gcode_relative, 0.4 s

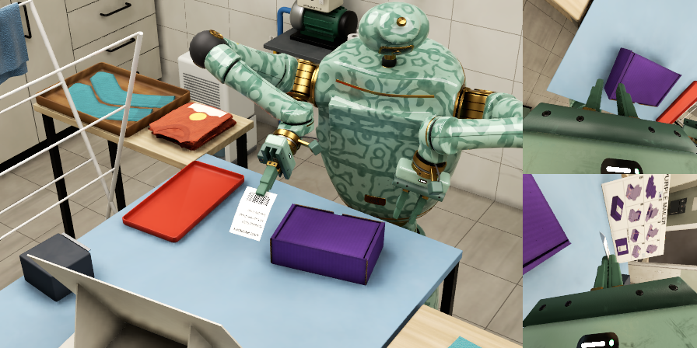R 561 -152 179, 88 -6 -46, 46 -2 89, 0. L 505 161 161, 10 -27 -96, 18 -94 28, 25. Base. Camera 1925 470 1186, -77 -35 -54, -40 92 -2

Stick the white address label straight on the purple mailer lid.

T1 G91 G1 X-48.0 Y80.8 Z-2.5 A-0.4 B0.2 C3.0 S1.9
